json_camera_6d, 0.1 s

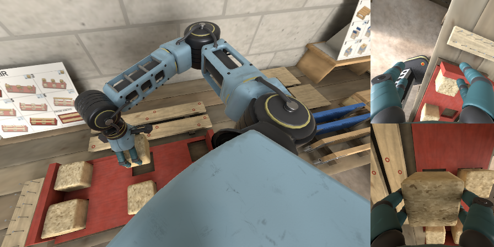R -182 90 471, 1 53 84, 22 82 -52, 83, tips 19 -49 130, 19 50 131, -19 51 131, -19 -49 131. L -460 352 281, 0 54 84, -54 -71 45, 103, tips 19 59 131, 19 -59 131, -19 -59 131, -19 59 131. Base. Head -48 57. Camera 585, 0 -54 -84
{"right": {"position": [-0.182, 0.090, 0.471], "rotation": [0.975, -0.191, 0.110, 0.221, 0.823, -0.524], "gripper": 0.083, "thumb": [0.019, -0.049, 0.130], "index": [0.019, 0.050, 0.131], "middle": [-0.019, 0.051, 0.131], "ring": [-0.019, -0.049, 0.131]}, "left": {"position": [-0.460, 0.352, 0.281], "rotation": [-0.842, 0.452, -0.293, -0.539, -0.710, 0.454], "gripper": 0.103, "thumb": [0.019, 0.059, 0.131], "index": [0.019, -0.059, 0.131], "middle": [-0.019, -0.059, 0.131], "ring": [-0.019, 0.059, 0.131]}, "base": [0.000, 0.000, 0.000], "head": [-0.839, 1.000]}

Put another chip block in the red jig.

{"right": {"position": [-0.186, 0.124, 0.504], "rotation": [0.973, -0.193, 0.124, 0.230, 0.818, -0.528], "gripper": 0.068, "thumb": [0.019, -0.019, 0.128], "index": [0.019, 0.004, 0.124], "middle": [-0.019, 0.003, 0.123], "ring": [-0.019, -0.003, 0.123]}, "left": {"position": [-0.460, 0.352, 0.281], "rotation": [-0.842, 0.453, -0.292, -0.539, -0.710, 0.453], "gripper": 0.102, "thumb": [0.019, 0.060, 0.131], "index": [0.019, -0.059, 0.131], "middle": [-0.019, -0.060, 0.131], "ring": [-0.019, 0.060, 0.131]}, "base": [0.000, 0.000, 0.000], "head": [-0.838, 1.000]}
